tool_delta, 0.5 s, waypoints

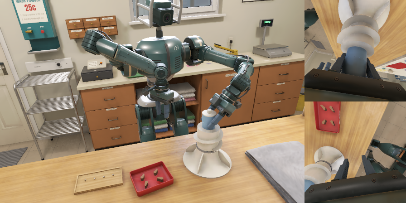R 17 457 827, -1 100 0, -69 -1 73, 40. L 202 456 725, -63 77 -12, 18 0 -98, 55. Base. Camera 1508, -3 43 90, 100 7 0

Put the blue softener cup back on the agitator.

R500500500500500500500 L511499512500500500490 B500500500
